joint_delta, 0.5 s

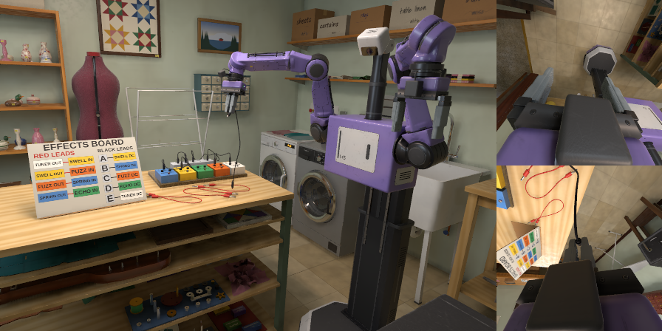R joints 163 -11 -46 89 67 -99 133, 473 -408 1271, 26 15 -95, -52 85 0, 11. L joints 170 -20 -47 93 59 -115 -7, 384 394 1303, 0 0 -100, 0 -100 0, 94. Torso joints 776. Base. Camera 1129 865 1413, -49 -83 -26, -86 50 3

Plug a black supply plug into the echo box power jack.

R539467452663473573356490 L499501500499500500500500
